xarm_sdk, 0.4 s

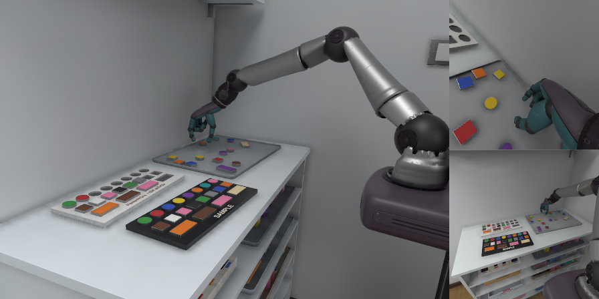R 733 -66 61, 0 0 -100, 93 38 0, 23, tips 15 20 124, 16 74 125, 6 43 74, -10 40 66, -22 39 60. Base. Camera 36 931 362, 50 -83 -27, -85 -53 5
arm.set_servo_cartesian([733.0, -66.2, 61.1, 179.9, -0.2, 112.3])
arm.set_gripper_position(208)
arm.move_thumb(15.0, 20.0, 124.1)
arm.move_index(15.5, 73.6, 125.4)
arm.move_middle(6.4, 43.4, 74.2)
arm.move_ring(-10.1, 40.0, 66.4)
arm.move_little(-21.6, 38.8, 59.6)
base.move(0.0, 0.0, 0.0)

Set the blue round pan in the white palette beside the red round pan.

arm.set_servo_cartesian([739.2, -183.3, 61.0, 179.9, -0.3, 106.1])
arm.move_thumb(15.1, 20.7, 124.1)
arm.move_index(15.5, 73.9, 125.4)
arm.move_middle(5.7, 43.9, 74.1)
arm.move_ring(-10.2, 40.1, 65.8)
arm.move_little(-21.4, 38.7, 59.7)
base.move(0.0, -0.1, 0.0)
